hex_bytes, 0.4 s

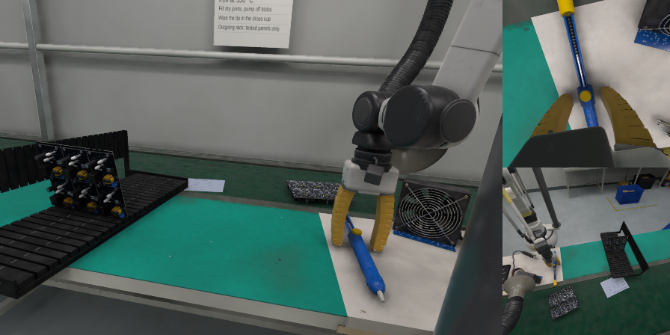R 228 274 468, 0 100 -2, 99 0 -16, 57. Camera 282, 2 26 96, 100 -6 0

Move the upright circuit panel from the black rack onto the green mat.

7FA7BD6DC8008008007E5
